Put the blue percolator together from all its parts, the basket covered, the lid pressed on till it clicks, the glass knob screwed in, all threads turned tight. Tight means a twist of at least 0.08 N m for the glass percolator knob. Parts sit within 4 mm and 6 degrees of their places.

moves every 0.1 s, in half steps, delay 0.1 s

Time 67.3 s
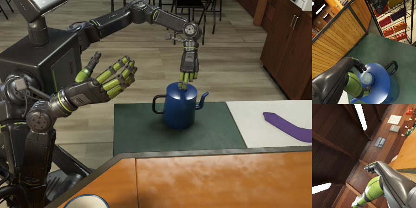C538 R478589402552453571569474433096t515488623i521606624m504606625r487607622l472604602e417691373 L539676512500600501505499600048t515485624i523421625m506422625r490460565l479461560e487625582

L497496499498412501500
L497496499498420501500e469458514
L497496497498426501500
L495496497500430500500
L496498499501432502500e494472489
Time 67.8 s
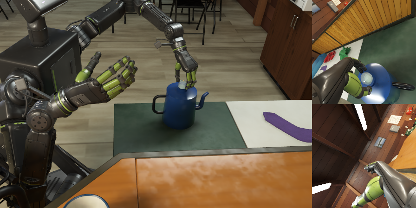C538 R478589402552453571569474433096t515488623i521606624m504606625r487607622l472604602e417691373 L539676512500600500434500575048t515485624i523421625m506422625r490460566l479461560e477615589

L497498499501434502500e508502493
L498500501501428502500t500498500i500501500m500501500e520516489
L501498502500416500500t500493499i500503499m500503499r500500499l500499499e529518478
L500498500500424500500t500498500i500501500m500501500r500500501l500499500
L499498498499456498500t500493499i500504499m500504499r500500499l500500499
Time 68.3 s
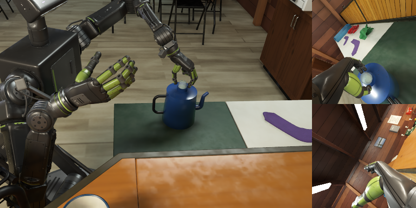C538 R478589402552453571569474433096t515488623i521606624m504606625r487607622l472604602e417691373 L539676513500600500401500516042t515481624i523423625m506423625r490460565l479461559e480614585

Lt500502500i500501500m500501500r500500501l500500501
hold
L497498503i500499501m500499501
Lt500497501i500504501m500504501
L497494499499500503500
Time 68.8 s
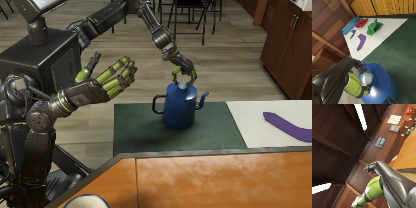C538 R478589402552453571569474433096t515488623i521606624m504606625r487607622l472604602e417691373 L539676512501600500400501504042t515482624i523424625m506425625r490460566l478461560e482613582

L497494497t500495500i500506500m500505500
Lt500495500i500506500m500501500
L496498499t500495500i500502500
Lt500498499i500503499m500503499
L496498499500514500500t501493498i499505498m500506498r500500498l501500498
